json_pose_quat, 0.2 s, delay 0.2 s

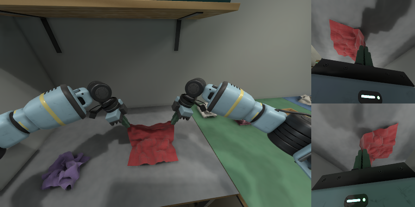R 598 -138 125, 5 34 -94, -100 0 -5, 2. L 597 93 128, 6 -34 -94, 100 1 6, 2. Base. Head -6 34. Camera 223 -9 503, 82 -8 -57, -10 -99 0
{"right": {"position": [0.598, -0.138, 0.125], "rotation": [0.141, -0.699, 0.694, 0.102], "gripper": 0.002}, "left": {"position": [0.597, 0.093, 0.128], "rotation": [0.142, 0.698, 0.695, -0.100], "gripper": 0.002}, "base": [0.000, 0.000, 0.000], "head": [-0.101, 0.601]}

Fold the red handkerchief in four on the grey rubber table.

{"right": {"position": [0.587, -0.136, 0.124], "rotation": [0.179, -0.703, 0.685, 0.065], "gripper": 0.000}, "left": {"position": [0.586, 0.092, 0.127], "rotation": [0.179, 0.703, 0.686, -0.062], "gripper": 0.000}}
